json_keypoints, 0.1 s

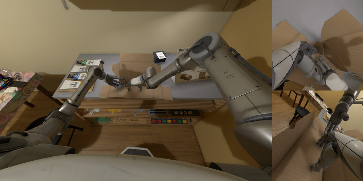R 629 63 838, 12 1 -99, 1 100 2, 79, tips 11 4 134, 25 99 135, 6 99 135, -11 99 131. L 641 170 920, 5 -97 -24, -27 -25 93, 104, tips 9 10 133, 24 -113 134, 6 -113 135, -11 -113 131. Base. Head 5 53. Camera 128 8 1491, 60 5 -80, 9 -100 0
{"right": {"points": [614.3, 61.5, 957.3, 628.0, 13.7, 837.4, 629.2, 112.7, 839.0], "thumb": [10.9, 3.8, 134.0], "index": [24.8, 98.8, 135.0], "middle": [6.3, 99.3, 135.3], "ring": [-11.3, 99.4, 131.3]}, "left": {"points": [634.8, 285.9, 949.0, 624.4, 154.3, 977.3, 658.1, 185.1, 862.3], "thumb": [8.8, 10.1, 133.0], "index": [24.3, -113.5, 134.4], "middle": [6.4, -112.6, 135.3], "ring": [-11.3, -113.2, 131.3]}, "base": [0.0, 0.0, 0.000], "head": [0.089, 0.921]}

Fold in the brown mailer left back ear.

{"right": {"points": [612.4, 61.6, 949.4, 626.1, 12.7, 830.1, 627.0, 111.2, 830.4], "thumb": [10.9, 2.9, 134.0], "index": [26.0, 96.6, 135.4], "middle": [6.3, 98.6, 134.5], "ring": [-11.3, 99.9, 131.3]}, "left": {"points": [645.9, 275.5, 942.6, 635.7, 143.9, 971.1, 669.3, 174.6, 856.1], "thumb": [8.8, 10.0, 133.1], "index": [24.5, -111.9, 135.3], "middle": [5.8, -111.6, 135.6], "ring": [-11.3, -113.0, 131.4]}, "base": [0.0, -0.1, 0.000], "head": [0.091, 0.920]}
